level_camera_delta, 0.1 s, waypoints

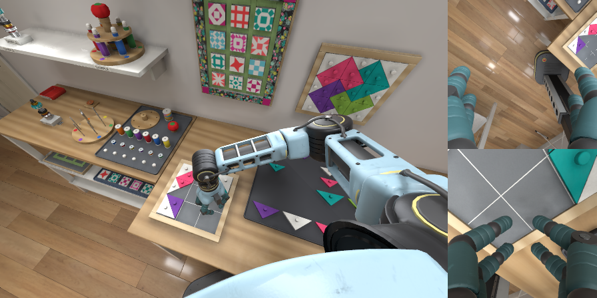R -35 614 232, 6 99 -9, 83 0 55, 21, tips 18 -19 131, 19 19 131, -19 18 131, -19 -19 131. L -515 133 174, 0 100 0, 93 0 36, 112, tips 19 66 131, 19 -66 131, -19 -66 131, -19 66 131. Base. Head -21 52. Camera 686, 0 79 61, 100 0 0

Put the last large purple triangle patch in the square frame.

R631501488499558500501t500500500i500500500m500500500r500501500 L500500500500500500500 B500500500 E502499
